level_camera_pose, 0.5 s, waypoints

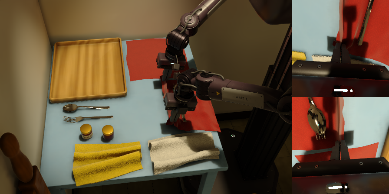R 83 996 980, -19 98 -2, -97 -20 -11, 2. L 107 997 764, -19 98 -3, 97 19 11, 2. Base. Camera 1039, 0 75 66, 100 0 0
R521749495481598498403480489002 L527749441481598497597519511002 B500500500

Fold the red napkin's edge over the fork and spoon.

R528747495453588494412453490004 L535748441453588494588547510004
